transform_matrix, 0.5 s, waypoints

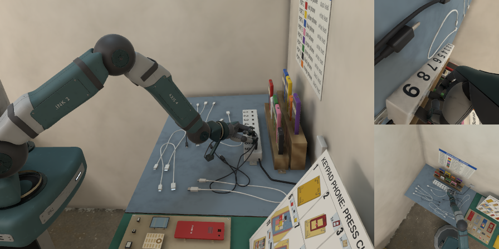R 643 435 56, 93 0 -36, -1 100 -3, 4, tips 16 33 105, 18 61 108, 7 44 69. Base. Camera 601 -485 606, -19 87 -46, 98 16 -11
matrix: -0.364 -0.009 0.931 0.643 -0.034 0.999 -0.003 0.435 -0.931 -0.033 -0.364 0.056; gripper: 0.004; thumb: 0.016 0.033 0.105; index: 0.018 0.061 0.108; middle: 0.007 0.044 0.069
base: 0.000 0.000 0.000

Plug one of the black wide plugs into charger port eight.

matrix: -0.363 -0.010 0.932 0.643 -0.034 0.999 -0.003 0.434 -0.931 -0.033 -0.363 0.057; gripper: 0.010; thumb: 0.018 0.029 0.107; index: 0.017 0.064 0.107; middle: 0.007 0.043 0.073
